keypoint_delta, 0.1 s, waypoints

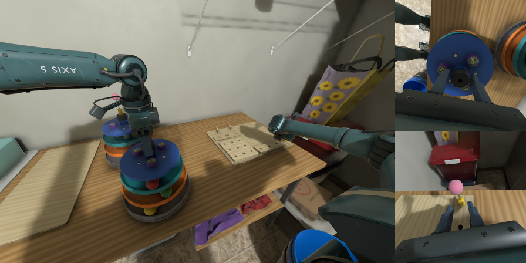R 465 403 579, 61 64 47, 60 2 -80, 34. L -149 250 313, 0 100 1, -36 0 93, 50. Base. Camera 462, 0 54 84, 100 0 0

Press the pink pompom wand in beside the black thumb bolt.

R499500500500500499501499499 L500500500504501495498500506 B500500500
